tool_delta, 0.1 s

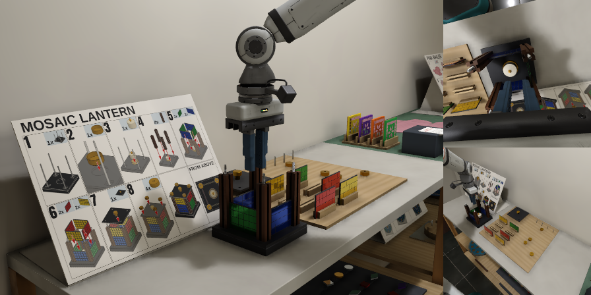R 60 264 918, -1 100 0, -76 -1 -64, 18. Camera 423, -1 24 97, 100 2 0

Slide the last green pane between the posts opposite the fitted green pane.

R492446501500500527500
